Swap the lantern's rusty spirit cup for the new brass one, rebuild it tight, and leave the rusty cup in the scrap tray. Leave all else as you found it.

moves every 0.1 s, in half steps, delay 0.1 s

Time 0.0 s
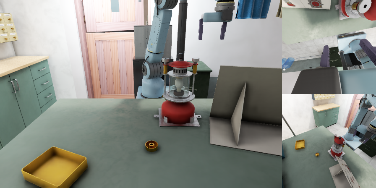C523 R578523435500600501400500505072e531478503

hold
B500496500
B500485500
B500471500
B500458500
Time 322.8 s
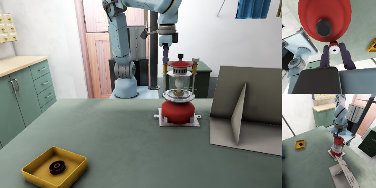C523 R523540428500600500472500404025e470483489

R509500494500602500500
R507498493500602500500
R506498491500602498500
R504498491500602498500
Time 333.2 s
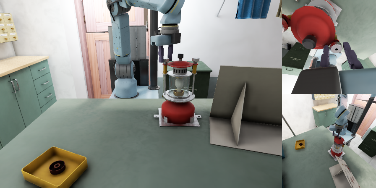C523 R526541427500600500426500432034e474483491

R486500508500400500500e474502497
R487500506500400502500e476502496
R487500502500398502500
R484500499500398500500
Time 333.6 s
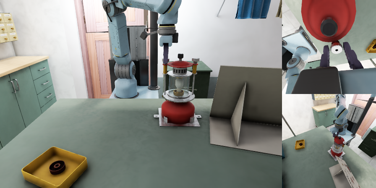C523 R523541429500600500494500400034e469483490

R487502496502398500500
R489500492502400502500
R492500488500400500500
R494500489500410500500e476516475
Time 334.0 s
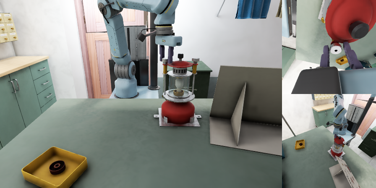C523 R520541428500600500565500424034e464485487

R497500491500440500483
R502500498500502500500
R505500505500556500500
R509500508500586500500
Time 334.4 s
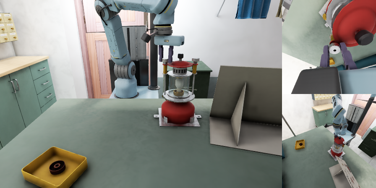C523 R520541427500600500580500441026e462487484

R509500506500598498500
R509500506500600498500
R509500504500600500500e518492511
R510500502500602500500e519494507
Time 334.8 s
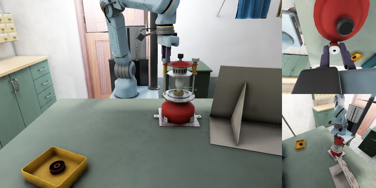C523 R522541428500600500520500402025e467484488

R510500500498602500500e521496510
R511500498498602500500
R509500496498602498500
R507498495498602498500
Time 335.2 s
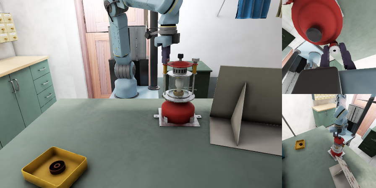C523 R524541427500600500446500416025e471483489

R505498493500602500500
R503498492500600500500
R502498490500602498500
R500498490500604498500
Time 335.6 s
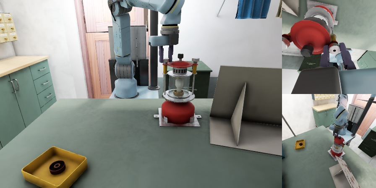C523 R526541425500600500402500478025e475483490

R497498491500604498500
R496498491500606498500e508500499
R494498491500608498500e506500499
R491498492500608498500e508498503
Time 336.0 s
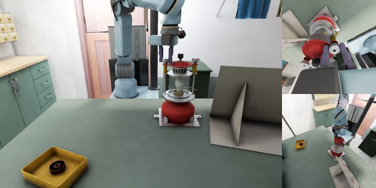C523 R525541423499600500416499555025e479483490

R491498494498606498500e507498507
R491498496498606498500
R488498498498608498500
R488498500498606498500
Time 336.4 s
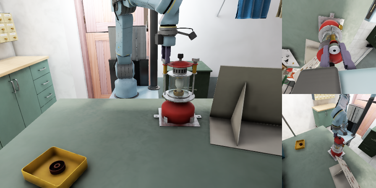C523 R523541421500600500483500598025e480483491

R487498502498604498500
R489498504500604498500
R491498506500604500500
R491498506500598500500
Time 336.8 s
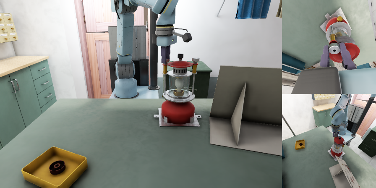C523 R521541422500600500558500582025e482482494

R493498507500588500500
R495498507500568498500
R497498504498534500500
R500498500498510500500
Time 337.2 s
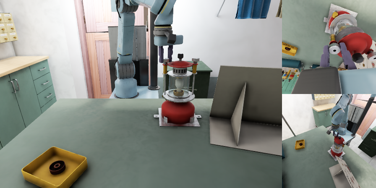C523 R520541423500600500592500539026e483481497

hold
hold
R498498500500502500510
R498498500500502500509
hold
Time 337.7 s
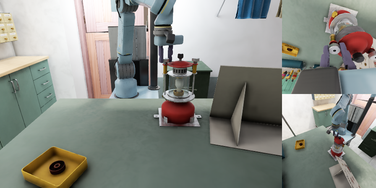C523 R520541423500600500593500538027e483481497

hold
R500496498
R496484497
R494470497500498500500
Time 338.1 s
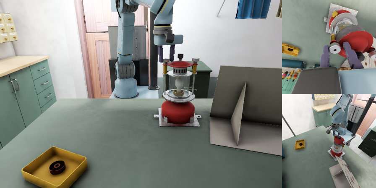C523 R519541423500600500593500537035e483481497

R496454499500494500500
R502456500500480500500
R506470501500456500500
R510486500500432502500
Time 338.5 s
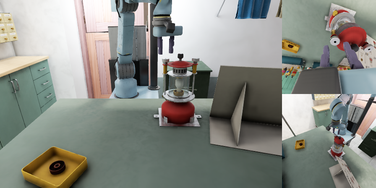C523 R519532423500600500590500544035e483481498

R514492500500414502500
R516494501500404502500e492504486
R516496501500398502500
R516498499502394500500
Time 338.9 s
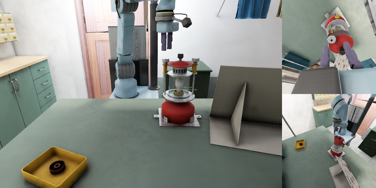C523 R522530423500600499548501588035e482481496

R518498501502394500500
R518498501500394502500
R520498502500396502500
R520502500500394502500
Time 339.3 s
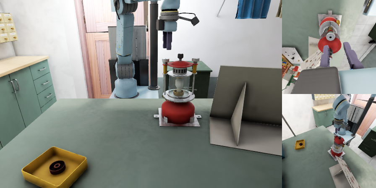C523 R525529423500600500471500596035e482482493

R520504500500394500500
R520502502500394500500e493506482
R518502499500394502500e491508480
R518504501500396502500
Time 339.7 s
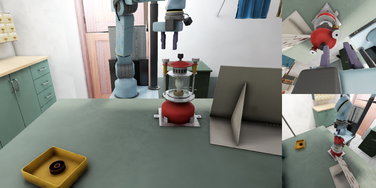C523 R530529423500600500410500544035e481484490

R520504502500394500500
R520504500500396500500
R518504501500396502500
R520504502500394502500
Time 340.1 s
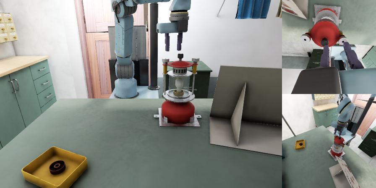C523 R534530423500600500405500467035e481486486

R518504501500396500500
R518504501500394500500e494512477
R518504501500396500500
R518506499500394500500
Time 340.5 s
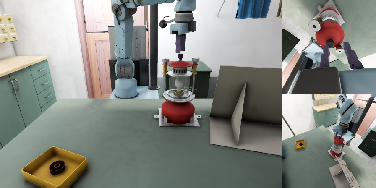C523 R538531424500600500458500409035e480488482

R520506502500396502500
R518504501500396502500
R518504499500396500500
R518506499500396500500e498516477
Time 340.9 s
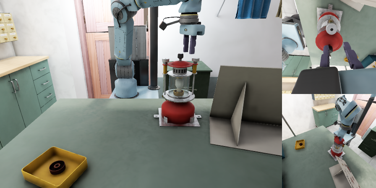C523 R542532424499600500537500407035e481491477

R520510502500394500500e498518475
R514518500500408500500
R510528500500436500500
R508534499500466500500
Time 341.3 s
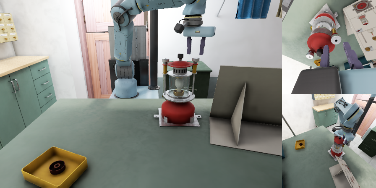C523 R546535424500600500591500458035e481494473

R508530499500486500500
R506518499500496500482
hold
hold
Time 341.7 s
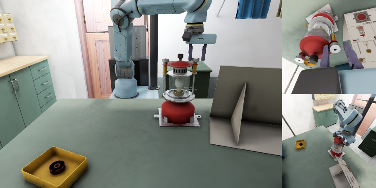C523 R548541424500600500596500473034e481495471

R500500500
hold
hold
hold
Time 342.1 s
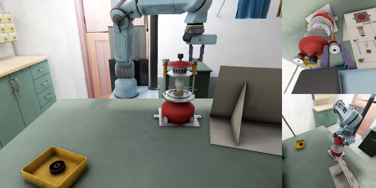C523 R548541424500600500596500473026e481496470

hold
R501500504500532500500
R503500507500566500500
R507500507500584498500e506494509
R507500507500594498500e506494509
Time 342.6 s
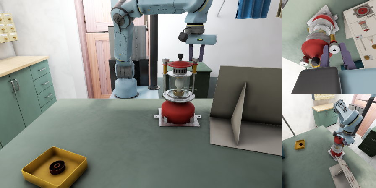C523 R548541424500600500587500451026e482495472

R509500506500598498500e510492512
R509500506498602500500e514492513
R511500504498602500500
R512500502498602498500
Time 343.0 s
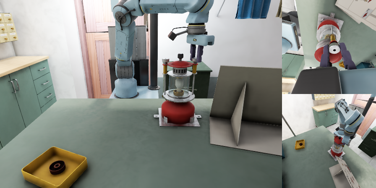C523 R550541426500600500532500405026e484493474

R510500500498600498500
R511500496500602498500
R509500496500602500500
R509500494500604500500
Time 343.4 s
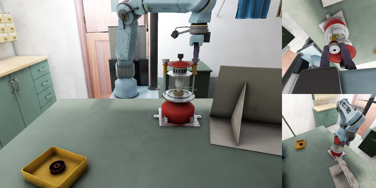C523 R553541426500600500457500410026e488492476

R508500491500606498500e514502500
R506500491500608498500e512502500
R502498488500606498500e514502502
R500498488500606498500e515500505
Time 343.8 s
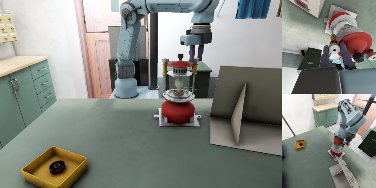C523 R554541424500600500406500467026e492492477

R498498489500606498500e513500504
R496498489500608498500e511500504
R494498491500606498500e509498506
R492498490500608498500
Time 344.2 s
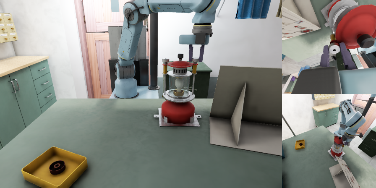C523 R554541421500600500411500546026e495493478

R491500494500608498500
R489500494500604498500
R489500496500604500500
R488500500500606500500
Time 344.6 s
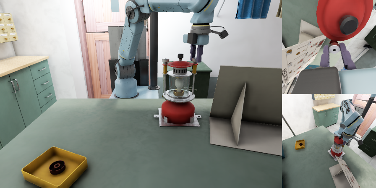C523 R552541420500600500471500596025e497492481

R489500502500604498500
R489500504500602498500
R491500504500600500500e500492514
R493500507500592500500
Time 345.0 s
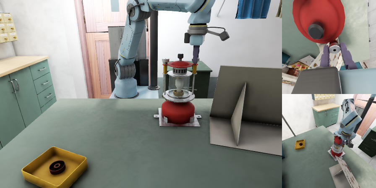C523 R550541420500600500546500589027e498490484

R493500507500574500500
R495500503500542500500
hold
hold
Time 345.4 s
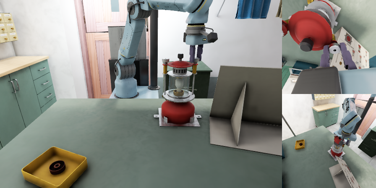C523 R548541421500600500584500554026e498489486

R500498498498502500510
R500498498498502500509
R500500498500502500500
hold
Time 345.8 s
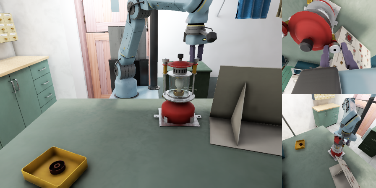C523 R548541421500600500585500552033e498488487

R500500500
R498492500
R494482499
R494466499
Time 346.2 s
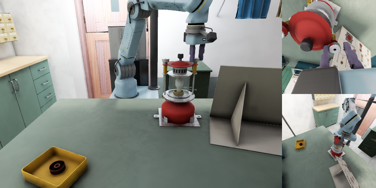C523 R548540421500600500585500552035e498489487

R495446503
R491438515
R484442532500500500537
R473446550
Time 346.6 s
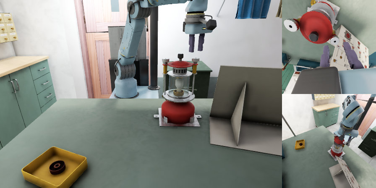C523 R547530422500600500585500552035e498488488

R466450567
R460462574
R463478573
R469488559
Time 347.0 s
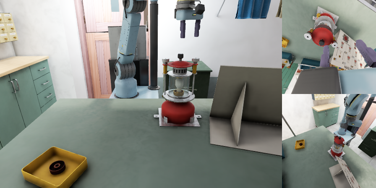C523 R540519435500600500585500552070e491481501

R481496539
R490500521
hold
hold
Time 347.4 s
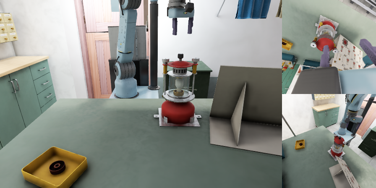C523 R535518445500600500585500552072e486477511

hold
hold
hold
hold
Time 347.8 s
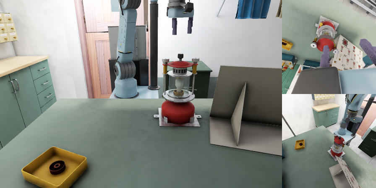C523 R535518445500600500585500552072e486477511

hold
hold
hold
hold
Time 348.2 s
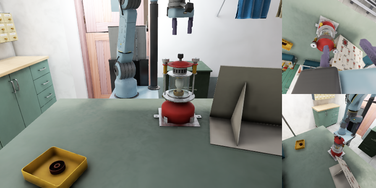C523 R535518445500600500585500552072e486477511

hold
hold
hold
hold
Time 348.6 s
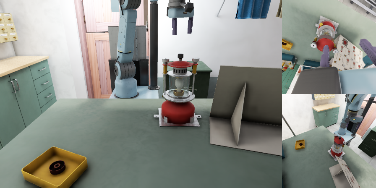C523 R535518445500600500585500552072e486477511

done
